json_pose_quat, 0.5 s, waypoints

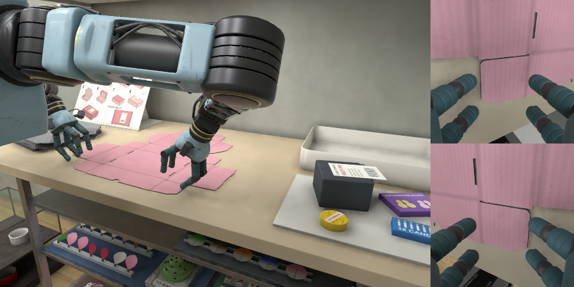R 358 -249 895, 0 50 -87, 0 -87 -50, 50, tips 19 -33 131, 19 33 131, -19 33 131, -19 -33 131. L 359 122 895, 0 -50 -87, 0 -87 50, 50, tips 18 33 131, 19 -33 131, -19 -33 131, -19 34 131. Base. Camera -232 -636 1223, 85 40 -33, 43 -90 1
{"right": {"position": [0.358, -0.249, 0.895], "rotation": [0.258, -0.966, 0.003, -0.002], "gripper": 0.050, "thumb": [0.019, -0.033, 0.131], "index": [0.019, 0.033, 0.131], "middle": [-0.019, 0.033, 0.131], "ring": [-0.019, -0.033, 0.131]}, "left": {"position": [0.359, 0.122, 0.895], "rotation": [0.258, 0.966, 0.002, 0.001], "gripper": 0.050, "thumb": [0.018, 0.033, 0.131], "index": [0.019, -0.033, 0.131], "middle": [-0.019, -0.033, 0.131], "ring": [-0.019, 0.034, 0.131]}, "base": [0.000, 0.000, 0.000]}

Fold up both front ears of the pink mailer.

{"right": {"position": [0.358, -0.241, 0.878], "rotation": [0.259, -0.966, 0.009, -0.002]}, "left": {"position": [0.364, 0.110, 0.878], "rotation": [0.258, 0.966, -0.007, -0.002], "gripper": 0.049, "thumb": [0.019, 0.034, 0.131], "middle": [-0.019, -0.032, 0.131], "ring": [-0.019, 0.033, 0.131]}}
